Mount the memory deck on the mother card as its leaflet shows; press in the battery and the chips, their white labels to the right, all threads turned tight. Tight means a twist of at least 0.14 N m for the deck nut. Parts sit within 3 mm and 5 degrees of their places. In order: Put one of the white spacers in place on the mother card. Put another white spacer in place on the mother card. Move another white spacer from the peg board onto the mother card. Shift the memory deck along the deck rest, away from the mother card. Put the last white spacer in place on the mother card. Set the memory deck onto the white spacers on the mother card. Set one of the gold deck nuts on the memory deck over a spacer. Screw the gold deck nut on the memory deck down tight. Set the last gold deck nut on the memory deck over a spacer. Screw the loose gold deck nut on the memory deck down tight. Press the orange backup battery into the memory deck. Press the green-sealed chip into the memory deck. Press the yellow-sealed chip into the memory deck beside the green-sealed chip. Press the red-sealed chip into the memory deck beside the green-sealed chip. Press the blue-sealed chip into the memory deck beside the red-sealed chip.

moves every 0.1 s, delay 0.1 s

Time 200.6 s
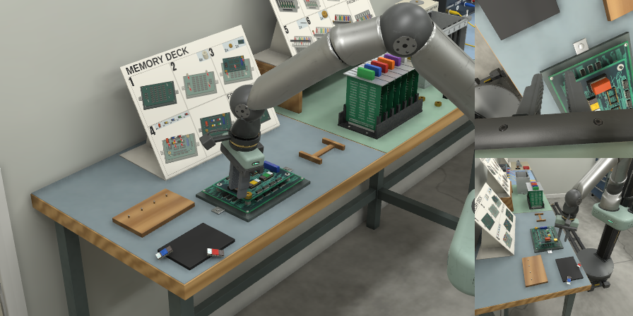C529 R497733625488599512454484587026e577627596

R483500446503519510500
R483501446503518510500
R484505451502516510500
R489514461501512508500
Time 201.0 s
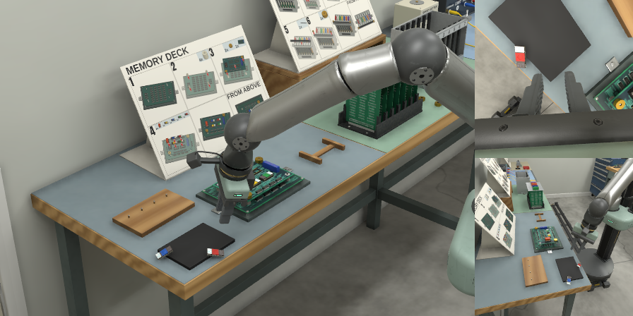C529 R489734601478595522482474595026e579632576

R492521475501509505500
R496521488
R499516495500501501500
R500508500
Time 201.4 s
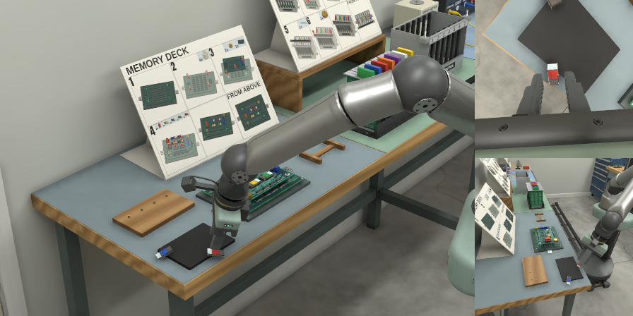C529 R486742592475593526495472596026e578640565

hold
hold
R500507502500501499500
R499514504500502499500
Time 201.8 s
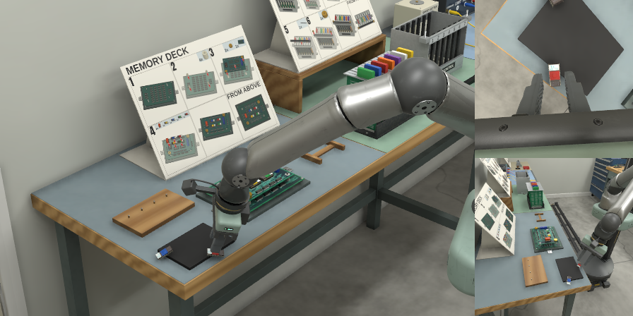C529 R486743592474593526495472596026e577641564

R499517505500502499500
R500514504
R500508502
hold
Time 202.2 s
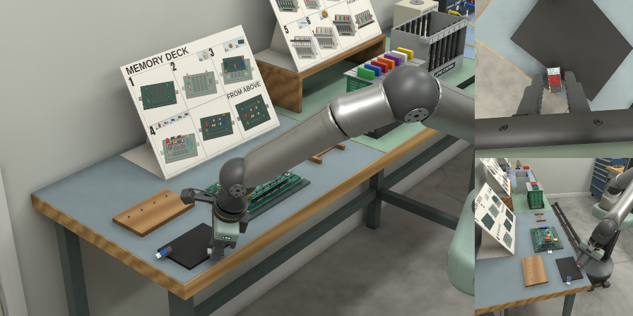C529 R486750594476594526497472596026e574645565

hold
hold
R500500500500500500474
hold
hold
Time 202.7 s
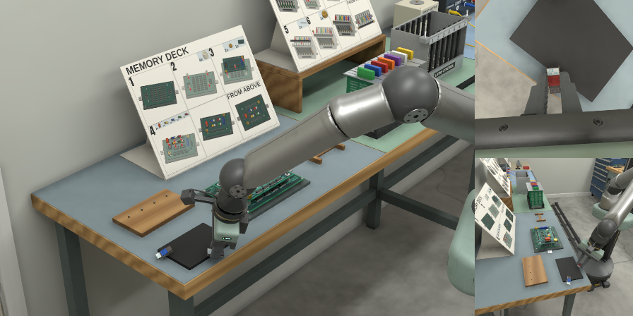C529 R486750594476594526497472596014e574645565

hold
R500495499e503500496
R501486497
R502474497499504501500
R504463502496510501500
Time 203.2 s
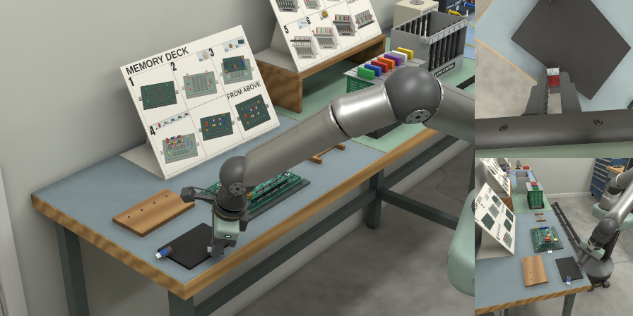C529 R486747593476594526497472596013e575645564

R506465515493520503500
R509479533489530504500
R511492545488537504500
R512497550487540504500
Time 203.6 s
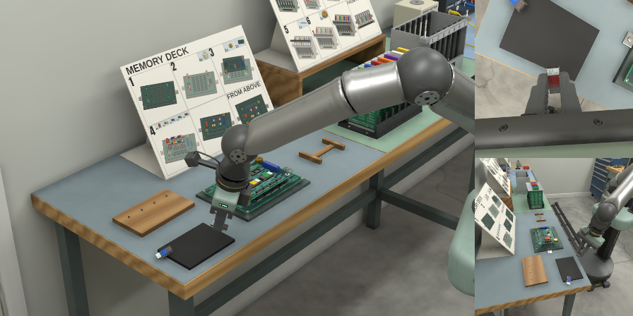C529 R489734600479595523526483595013e579637568

R512500550488541504500e491498519
R513500551489541503500e489502518
R512501550489541502500e488504520
R512500550490541501500e486506522
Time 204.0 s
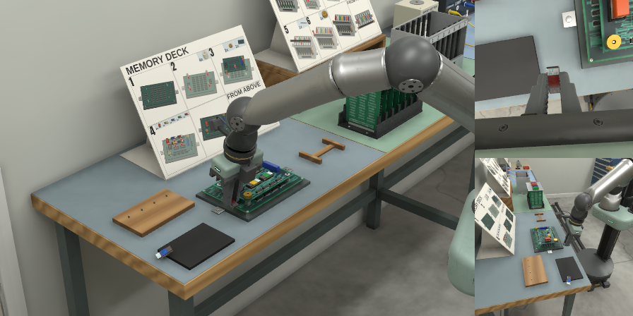C529 R495733622486598516578501562013e575636576

R512501550491541500500e485508523
R512501550492541500500e484510524
R512500550492541499500e484512525
R513500550493541498500e483514527
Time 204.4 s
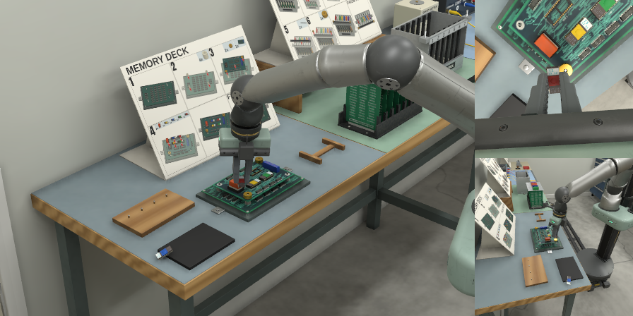C529 R500734644492599509600507503013e569639587

R512503548494540498500e484516529
R511509545495537498500e484519529
R508514534496528498500e486519523
R505517519498516499500
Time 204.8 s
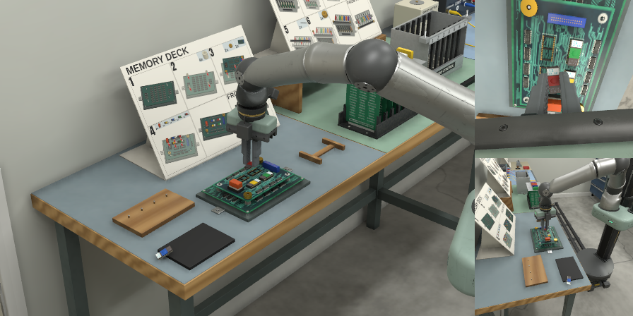C529 R506735665499600501584502445013e562646599

R502514507500507500500
hold
R500501500
R500500500
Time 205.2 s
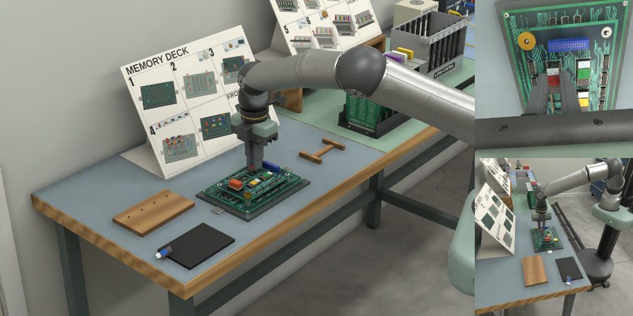C529 R507741670499600500574500433013e559651603

hold
R501501500500500499500
R501502500
R501503500
R500504500
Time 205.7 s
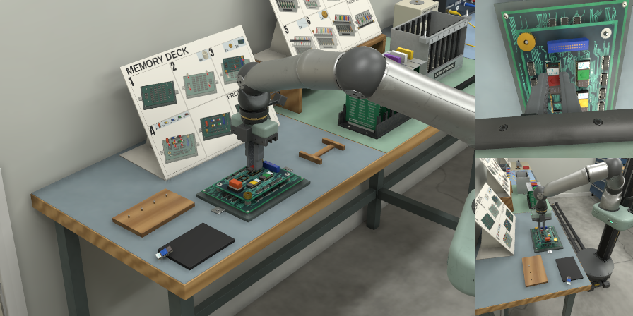C529 R508741670500600500574500433013e559651603

R500505500
R500505500
hold
hold
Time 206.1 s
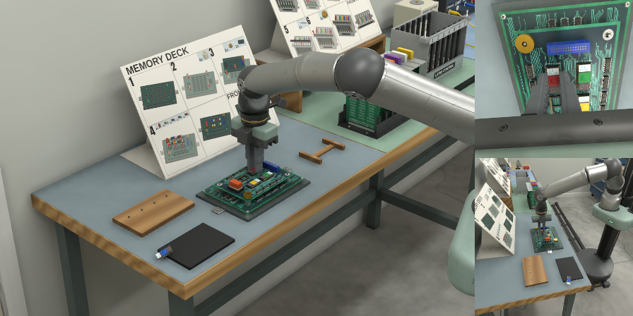C529 R508743670500600500574500433013e559652603

R500507500
R500512500
R500516500
R500520500
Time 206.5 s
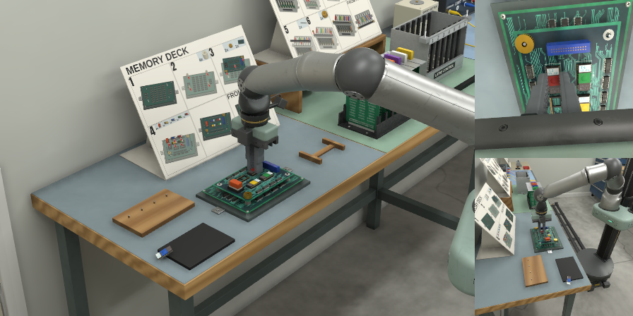C529 R508743670500600500574500433013e559652604

R500520500
hold
hold
R500515500
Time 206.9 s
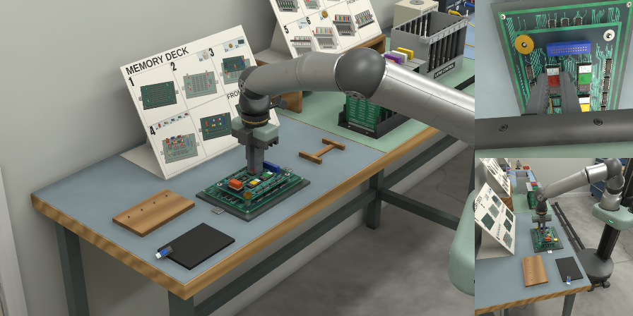C529 R508743670499600500574500433013e559652604

R500510500
R500504500
R500499500
R500498500
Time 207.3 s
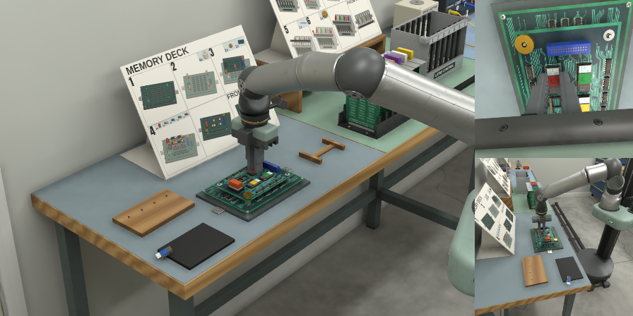C529 R508743670500600500574500433013e559652604

hold
hold
R500500500500500500500
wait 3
R500500500500500500513
hold
hold
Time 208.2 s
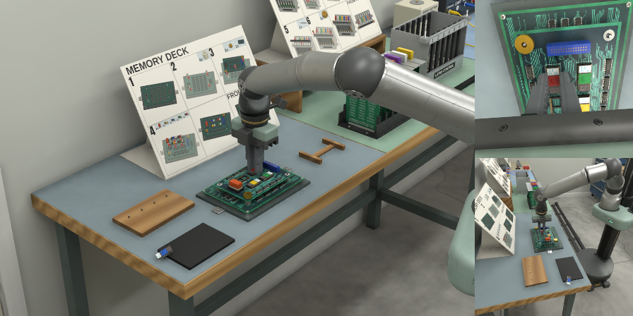C529 R508743670500600500574500433025e559651603

hold
R500496499
R499487498
R494481491500501500500
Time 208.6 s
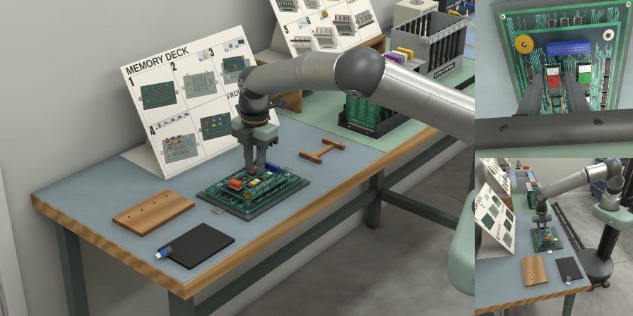C529 R508743670500600500574500433026e559651603

R485483475501503501500
R476490460501505502500
R471496451501506503500e503505469
R470499449502506504500
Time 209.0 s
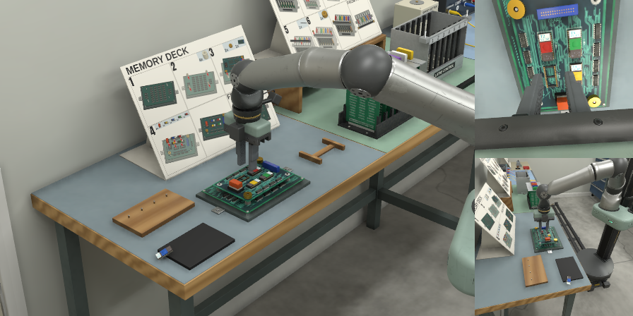C529 R501736660498600501571502430026e561648597

R469500448502507504500
R469500448501507504500
R469501448501506504500
R469500447501506504500e500516477
